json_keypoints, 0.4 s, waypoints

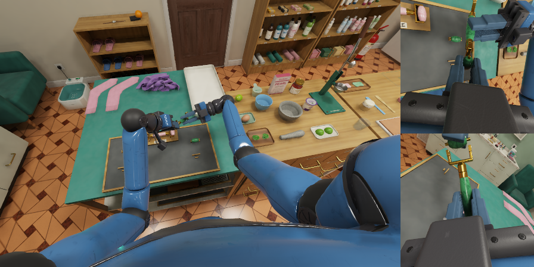R 593 -41 221, -12 97 -20, 70 23 68, 17. L 527 7 273, 38 -49 -78, -18 -87 46, 15. Base. Camera 99 -15 839, 54 -12 -83, -21 -98 0
{"right": {"points": [607.4, -158.0, 245.3, 579.8, -45.5, 208.7, 606.0, -37.1, 234.2]}, "left": {"points": [481.1, 65.9, 367.3, 524.1, -8.0, 281.3, 530.4, 22.8, 265.2]}, "base": [0.0, 0.0, 0.000]}

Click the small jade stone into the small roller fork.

{"right": {"points": [607.3, -157.5, 246.0, 585.6, -42.9, 215.9, 599.6, -38.5, 229.4]}, "left": {"points": [486.8, 61.5, 361.2, 532.7, -5.9, 272.5, 536.3, 11.9, 263.2]}, "base": [0.1, -0.2, 0.000]}
